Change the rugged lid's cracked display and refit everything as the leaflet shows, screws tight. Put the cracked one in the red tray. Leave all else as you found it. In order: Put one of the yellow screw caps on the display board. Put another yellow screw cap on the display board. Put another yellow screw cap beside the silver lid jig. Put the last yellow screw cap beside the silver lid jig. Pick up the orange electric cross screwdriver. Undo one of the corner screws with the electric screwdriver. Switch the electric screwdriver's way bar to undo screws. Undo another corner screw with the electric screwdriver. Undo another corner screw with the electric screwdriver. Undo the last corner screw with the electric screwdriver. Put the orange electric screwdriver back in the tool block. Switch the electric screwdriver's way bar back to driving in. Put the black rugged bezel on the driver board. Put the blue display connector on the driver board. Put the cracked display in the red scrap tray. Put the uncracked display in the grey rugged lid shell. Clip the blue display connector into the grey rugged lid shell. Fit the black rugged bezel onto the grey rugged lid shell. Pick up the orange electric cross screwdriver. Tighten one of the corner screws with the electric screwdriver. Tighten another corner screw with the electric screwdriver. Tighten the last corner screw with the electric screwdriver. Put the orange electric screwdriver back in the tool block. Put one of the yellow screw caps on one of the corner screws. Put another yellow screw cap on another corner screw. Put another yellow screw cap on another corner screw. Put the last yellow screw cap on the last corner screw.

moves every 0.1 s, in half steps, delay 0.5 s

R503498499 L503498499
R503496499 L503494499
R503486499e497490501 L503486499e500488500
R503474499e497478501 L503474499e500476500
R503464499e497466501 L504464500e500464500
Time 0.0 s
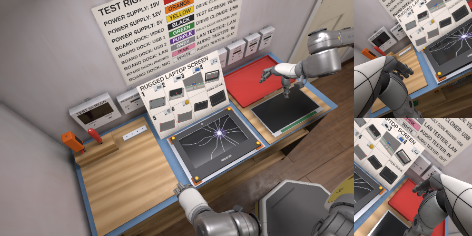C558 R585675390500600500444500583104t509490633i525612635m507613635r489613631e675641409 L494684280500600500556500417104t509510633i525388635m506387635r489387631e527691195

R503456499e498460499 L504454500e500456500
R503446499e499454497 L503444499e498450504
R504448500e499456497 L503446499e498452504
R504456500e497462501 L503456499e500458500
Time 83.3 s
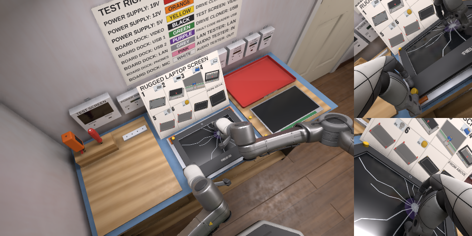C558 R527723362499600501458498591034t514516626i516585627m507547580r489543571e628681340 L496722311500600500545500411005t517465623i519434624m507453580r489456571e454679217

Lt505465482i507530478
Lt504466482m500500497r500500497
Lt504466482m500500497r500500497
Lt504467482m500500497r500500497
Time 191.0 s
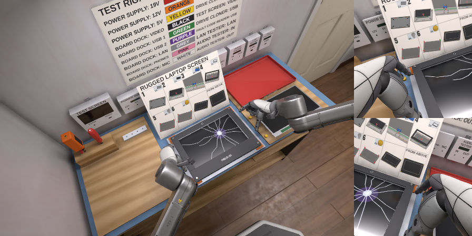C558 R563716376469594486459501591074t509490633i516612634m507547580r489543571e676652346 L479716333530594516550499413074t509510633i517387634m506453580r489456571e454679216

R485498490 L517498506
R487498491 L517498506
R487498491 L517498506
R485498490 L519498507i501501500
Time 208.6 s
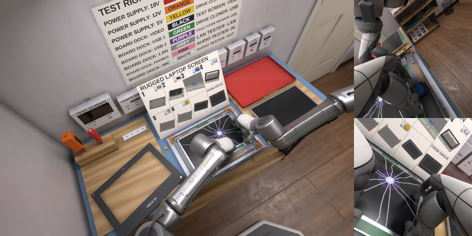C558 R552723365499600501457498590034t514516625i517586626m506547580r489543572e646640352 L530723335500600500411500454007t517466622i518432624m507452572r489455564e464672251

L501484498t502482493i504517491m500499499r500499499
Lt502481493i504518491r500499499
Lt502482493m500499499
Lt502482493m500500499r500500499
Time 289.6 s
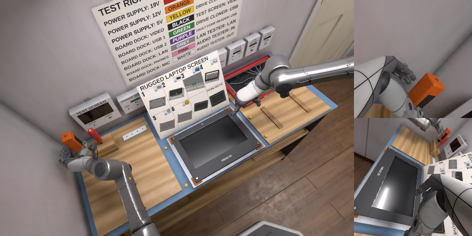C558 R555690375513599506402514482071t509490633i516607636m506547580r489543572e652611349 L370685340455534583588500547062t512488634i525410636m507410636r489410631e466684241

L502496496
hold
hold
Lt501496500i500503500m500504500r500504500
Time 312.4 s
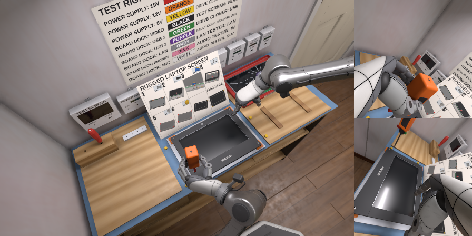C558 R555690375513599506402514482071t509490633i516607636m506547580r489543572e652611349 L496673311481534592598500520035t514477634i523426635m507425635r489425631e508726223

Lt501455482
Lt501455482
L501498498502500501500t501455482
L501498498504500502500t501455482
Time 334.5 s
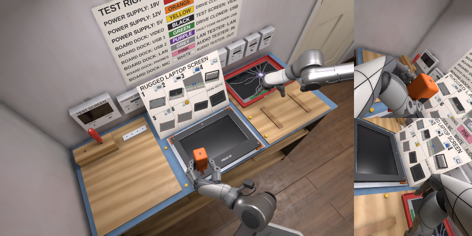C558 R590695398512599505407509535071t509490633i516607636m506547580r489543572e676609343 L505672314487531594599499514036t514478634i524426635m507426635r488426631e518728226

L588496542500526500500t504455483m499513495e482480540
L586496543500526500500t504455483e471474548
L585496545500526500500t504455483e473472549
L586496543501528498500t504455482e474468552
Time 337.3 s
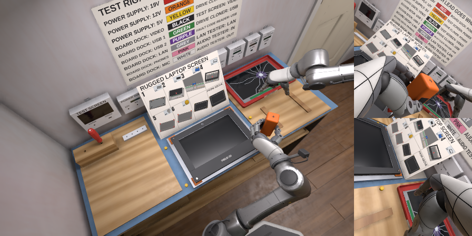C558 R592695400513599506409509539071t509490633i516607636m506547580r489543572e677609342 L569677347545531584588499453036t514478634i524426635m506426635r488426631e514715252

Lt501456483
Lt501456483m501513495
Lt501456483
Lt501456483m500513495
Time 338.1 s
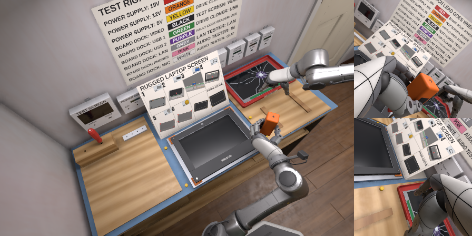C558 R592695400513599506409509539071t509490633i516607636m506547580r489543572e677609342 L569677347545528585588501453036t514478634i524426635m507426635r488426631e513715251

L500502496t501456483
L499504497t501456483
L499504497t501456483
L499502497t501456483
L499500497t500456483
Lt500456483
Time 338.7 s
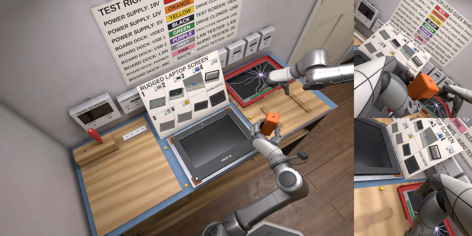C558 R592695400513599506409509539071t509490633i516607636m506547580r489543572e677609342 L569678347545528585588501453036t514478634i524426635m506426635r488426631e513716251

L498500499t500456483
L498502499t500456483
L498506499t500456483
L499510497t500456484
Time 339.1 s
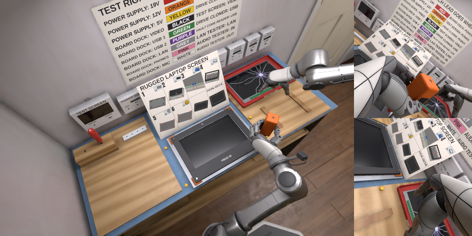C558 R592695400513599506409509539071t509490633i516607636m506547580r489543572e677609342 L569679347545528585588501453036t514478634i524426635m506426635r488426631e513716250

L499514497t500456484
L498516499t500456484r500507498
Lt500456484
Lt505455482m499512496r500506498
Lt505455482
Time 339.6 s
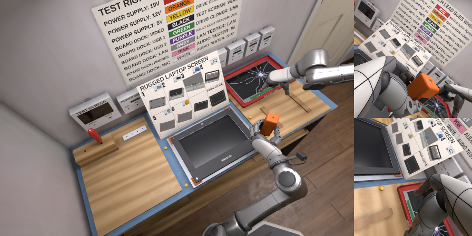C558 R592695400513599506409509539071t509490633i516607636m506547580r489543572e677609342 L569679347545527585588501453036t514478634i524426635m507426635r488426631e513716249

Lt505455482
Lt505455482
Lt505455482
L500514500t505455482
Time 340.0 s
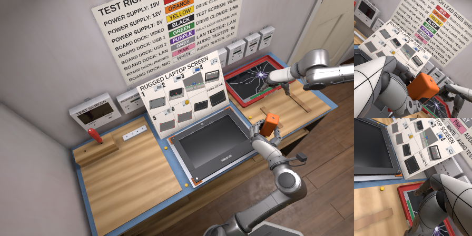C558 R592695400513599506409509539071t509490633i516607636m506547580r489543572e677609342 L569679347545527585588501453036t514478634i525426635m507426634r488426631e513716249

Lt505455482
L499514502t505455482
L499514502t505455482
Lt505455482
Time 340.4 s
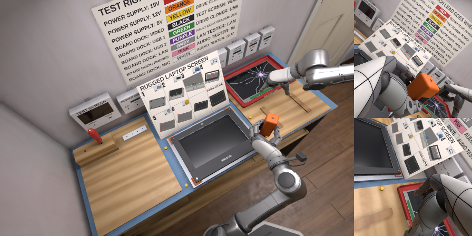C558 R592695400513599506409509539071t509490633i516607636m506547580r489543572e677609342 L569679347545527585588501453036t514478634i525426635m506426635r488426631e513717249

Lt505455482
L498514499t505455482
Lt505455482
Lt505455482
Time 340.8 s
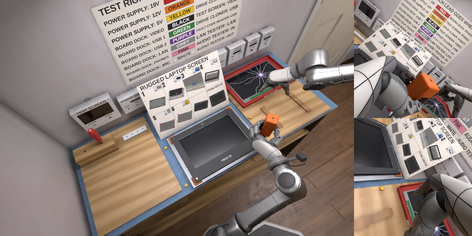C558 R592695400513599506409509539071t509490633i516607636m506547580r489543572e677609342 L569679347545527585588501453036t514478634i525426635m506426635r488426631e513717249

L499514502t505455482
Lt505455482
Lt505455482
Lt505455482
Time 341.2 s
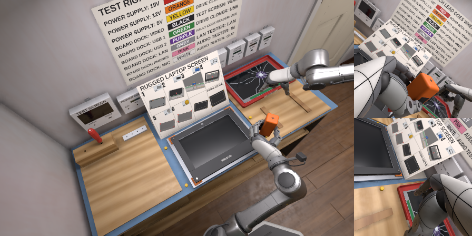C558 R592695400513599506409509539071t509490633i516607636m506547580r489543572e677609342 L569680347545527585588501453036t514478634i525426635m506426635r488426631e513717249

Lt505455482
L500514500t505455482e494498499
Lt505455482
Lt505455482r500505499
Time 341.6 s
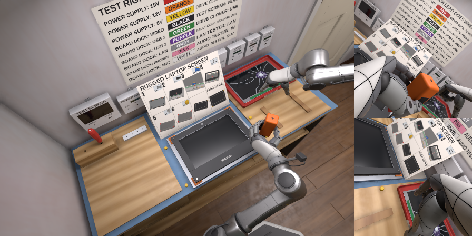C558 R592695400513599506409509539071t509490633i516607636m506547580r489543572e677609342 L569680347545527585588501453036t514478634i525426635m506426635r488426631e513717249

Lt505455482
Lt505455482
Lt505454482
Lt505454482
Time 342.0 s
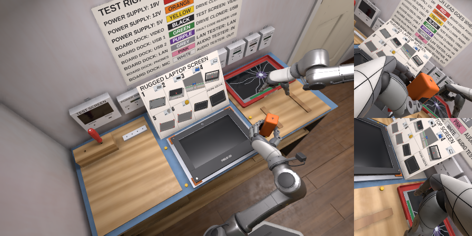C558 R592695400513599506409509539071t509490633i516607636m506547580r489543572e677609342 L569680347545527585588501453036t514478634i525426635m506426635r488426631e513716249

Lt505454482
L499516502t505454482
Lt505454482
Lt505454482
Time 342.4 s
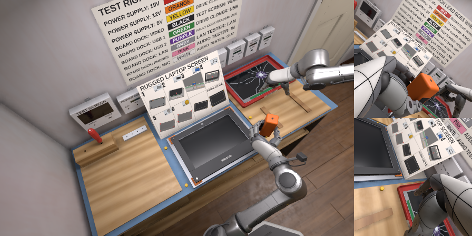C558 R592695400513599506409509539071t509490633i516607636m506547580r489543572e677609342 L569680347544527586589501454036t514479634i524427635m506427634r488427631e514716249

Lt505454482
Lt505454482
Lt505454482
Lt505454482
Lt505454482
L500512500499502502500t505454482
L500504500497498501500t505454482
L501500498497492501500t505454482
L504498497499486502500t505454482r501505499
L504496497499486502500t505454482
L502494496t505455482
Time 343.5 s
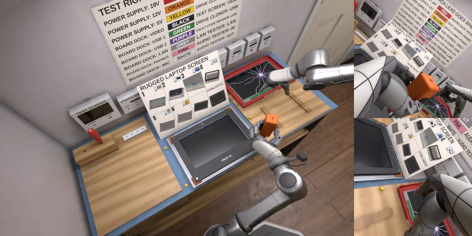C558 R592695400513599506409509539071t509490633i516607636m506547580r489543572e677609342 L569680347543526586589501455036t514479634i524427635m506427634r488427631e514717249

L499490497t505455482r500506498
L499484497t505455482e495492511
L499482497502504501500t505455483e490490511
L499482497502510501500t505455483e482492504
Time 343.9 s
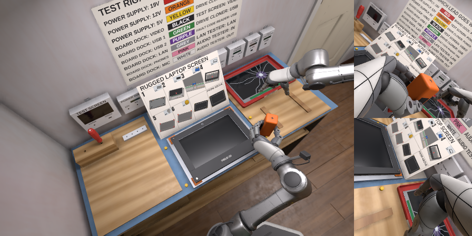C558 R592695401513599506409509539071t509490633i516607636m506547580r489543572e677609342 L569680347536528589593501463036t514478634i524426635m506426635r488426631e520717251

L496478498500512500500t505455482e478490504
L494472499501514498500t505455482e476488508
L484472519t505455482e475482514
L469478554t505455483e478474525
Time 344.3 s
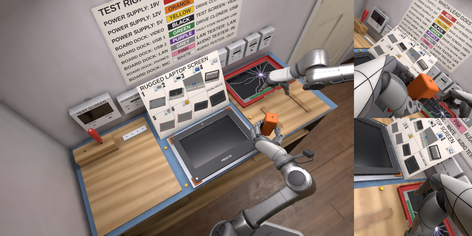C558 R592695400513599506409509539071t509490633i516607636m506547580r489543572e677609342 L569678347534528590593501464036t514478634i524426635m506426635r488426631e520716253

L457484581500496500500t505455483e483468534
L451490592502492501500t505455482e487466538
L449492593503490499500t505455482e492466538
L450494591501490498500t505455482e495464540
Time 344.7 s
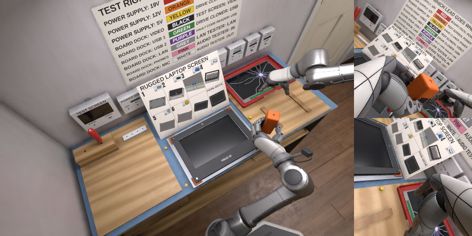C558 R592695400513599506409509539071t509490633i516607636m506547580r489543572e677609342 L569673348542528586590501456036t514478634i524426635m506426635r488426631e515714254

L450494591500488500500t505455482e501460543
L449494593500488500500t505455482e504456545
L451500588500490500500t505455482e507460539
L455510580500490500500t505455482e510464534
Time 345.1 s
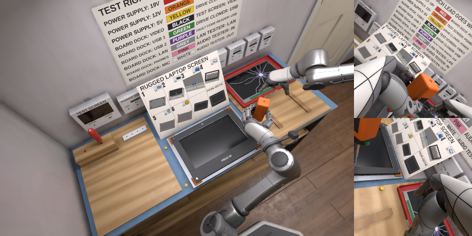C558 R592695401513599506409509539071t509490633i516607636m506547580r489543572e677609342 L560671366540527588591501458036t514478634i524426635m506426635r488426631e513707262

L467522557502492501500t505455482e511478523
L483528525t505455482e508496506
L495526502t505455482e506508496
R500496496 Lt505455482e504504497
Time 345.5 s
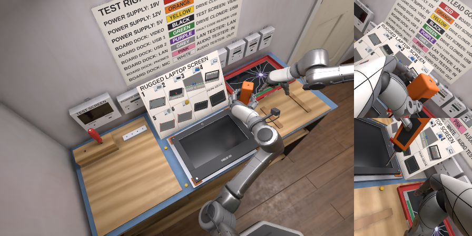C558 R592695400513599506409509539071t509490633i516607636m506547580r489543572e677609342 L549671387533527590594501465036t514478634i524426635m506426635r488426631e513698271

Lt505455482
Lt505455482
Lt505455482
L499498497t505455482m500513495
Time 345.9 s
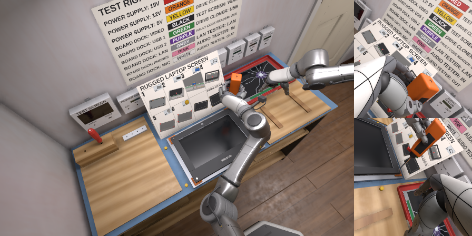C558 R592695401513599506409509539071t509490633i516607636m506547580r489543572e677609342 L544675397530527591595501469036t514478634i524426635m506426635r488426631e514696273

Lt505455482
L501500498t505455482
L499504497t505455482
L500506496t505455482
L498506495t505455482
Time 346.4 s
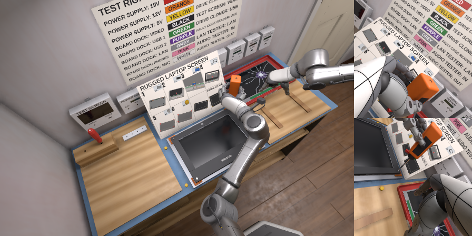C558 R593695401513599506409509539071t509490633i516607636m506547580r489543572e677609342 L544677397530527592595501469036t514478634i524426635m506426635r488426631e514697272

L499504497t505455482
L499506497t505455482
L499510497t505455483
L498514499t505455483
L498516499498500499500t505455483
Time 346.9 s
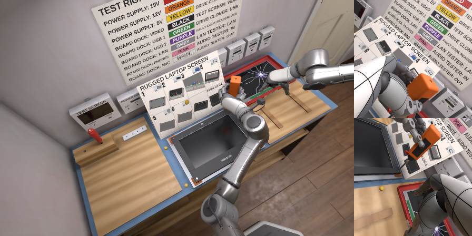C558 R593695401513599506409509539071t509490633i516607636m506547580r489543572e677609342 L544679397530527592595501469036t514478634i524426635m506426634r488426631e515697272

Lt505455483
L497516501t505455483
Lt505455483
Lt505455482m499512496r500505499
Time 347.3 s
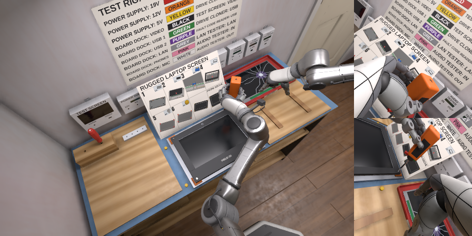C558 R593695400513599506409509539071t509490633i516607636m506547580r489543572e677609342 L544679397530526592595502469036t514478634i524426635m506426634r488426631e515698272

L496516500t505455482
Lt505455482
Lt505455482m500512496
L498516499t505455482
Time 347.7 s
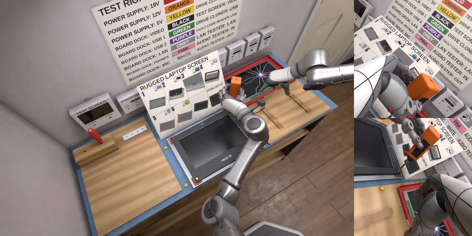C558 R593695400513599506409509539071t509490633i516607636m506547580r489543572e677609342 L544679397530526592595501469036t514478634i525426635m507426634r488426631e515698272

Lt505455482
Lt505455482
L497516501t505455482
Lt505455482
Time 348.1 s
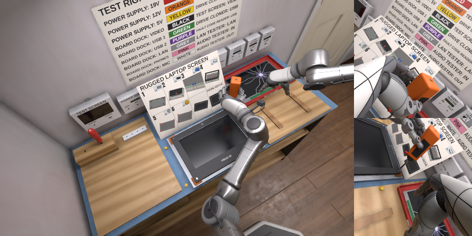C558 R593695400513599506409509539071t509490633i516607636m506547580r489543572e677609342 L544679397530526592595501469036t514478634i525426635m506426635r488426631e515698272

Lt505455482
Lt505455482
Lt505455482
Lt505455482
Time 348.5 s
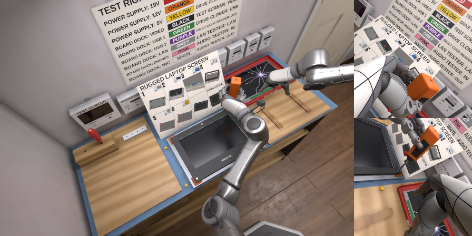C558 R593695400513599506409509539071t509490633i516607636m506547580r489543572e677609342 L544679397530526592595501469036t514478634i525426635m507426635r488426631e515698272

L496516498t505455482
Lt505455482
Lt505455482
Lt505455482
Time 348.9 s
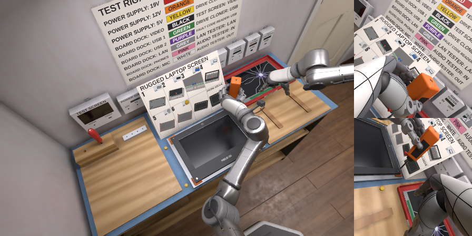C558 R593695400513599506409509539071t509490633i516607636m506547580r489543572e677609342 L544680397530526592595501469036t514478634i525426635m507426635r488426631e515698272

Lt505455482
L497514501t505455482
Lt505455482
Lt505455482
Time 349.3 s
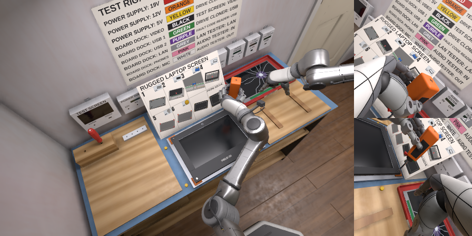C558 R593695400513599506409509539071t509490633i516607636m506547580r489543572e677609342 L544680397530526592595501469036t514478634i525426635m507426635r488426631e515698271

L498514499t506454482m499511497
Lt506454482i498524492
Lt506454482m500510497
Lt505454482
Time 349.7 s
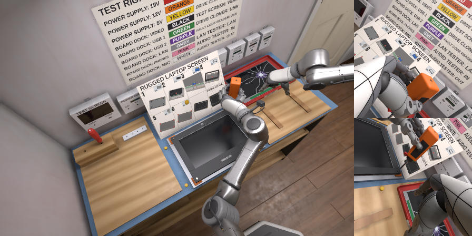C558 R593695400513599506409509539071t509490633i516607636m506547580r489543572e677609342 L544680397530526592595501469036t514478634i524426635m507426634r488426631e516698271

Lt505454482
L497516501t505454482
Lt505454482
Lt505454482m499511497
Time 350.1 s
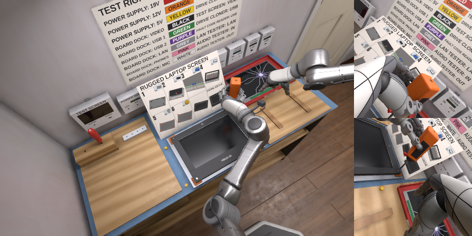C558 R593695400513599506409509539071t509490633i516607636m506547580r489543572e677609342 L544680397528526592596501471036t514479634i524427635m507427634r488427630e516698272

Lt505454482
Lt505454482
Lt505454482
Lt505454482
Rt501505501i499500500 L498512499497502501500t505454482
Rt502509501i500496500 L498504499497498501500t505454482
Rt502511500i500493499 L500500500498494499500t505454482i498525492r500505499e507494508
Rt501510500i500494499 L501498498500486500500t505454482e518492513
Rt502509498i500496498 L502496496500486500500t505454482
Rt502509495i500495499 L502492496t505454482i497525491m500512496
Rt502510492i500492496 L499488497t505455483
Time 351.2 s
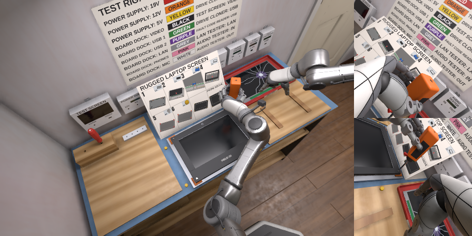C558 R593695400513599506409509539065t510496634i516605636m506547580r489543572e677609342 L544680397526527593596501473036t514479634i524427635m506427634r488427631e517698272

Rt503510490i500490493 L499484497t505455483r501507498
Rt502510493i500491490 L498482495500504500500t505455483
Rt502509496i500491492 L499480497500510500500t505455483
Rt501507499i501491496 L496476496502512501500t505455483
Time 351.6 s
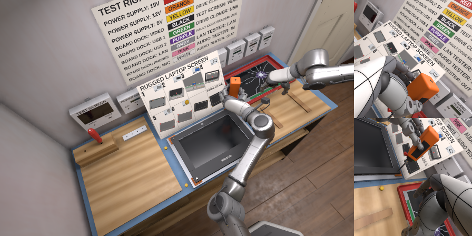C558 R593695401513599506409509539047t512509632i516597635m506547580r489543572e677609342 L544680397518527595598500481036t514478634i525427635m506426635r488426631e521697274

Ri501490499 L492472494504512502500t505455483
Ri500495500 L473470482504508502500t505455483e462496490
Rt500502500i500495500 L438472467502500501500t505455483e450502479
Rt501503500 L412478456502494501500t505455483e444510469
